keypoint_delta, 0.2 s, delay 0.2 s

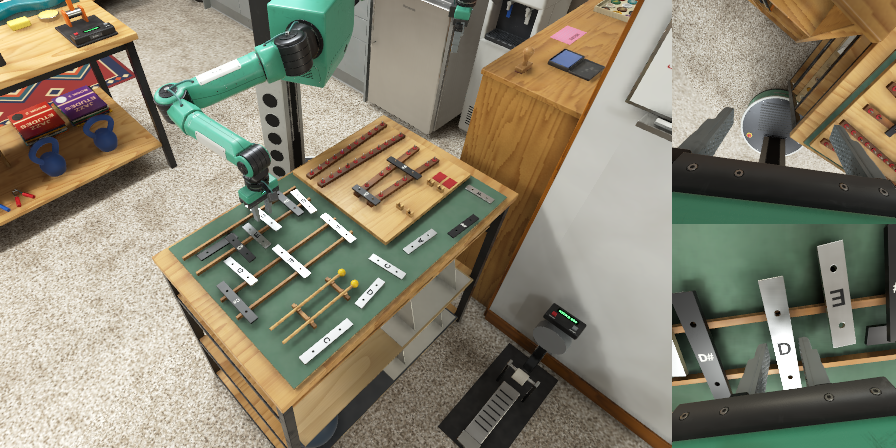R -223 1014 918, 0 100 -1, -70 -1 -72, 34. L 409 744 1458, 0 100 0, -33 0 -94, 110. Base. Camera 1054, 0 76 65, 100 0 0

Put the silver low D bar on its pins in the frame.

R500506500499500500499500500 L500500500500500500500500500
